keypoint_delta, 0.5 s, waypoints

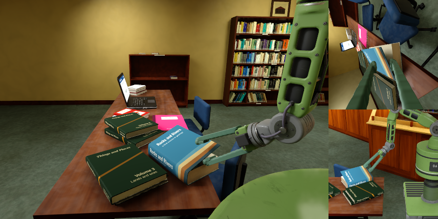R 157 359 645, -47 59 66, 34 81 -48, 55. Camera 468, 0 30 95, 100 -1 0

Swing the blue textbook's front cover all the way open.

R497485507490504489510494513
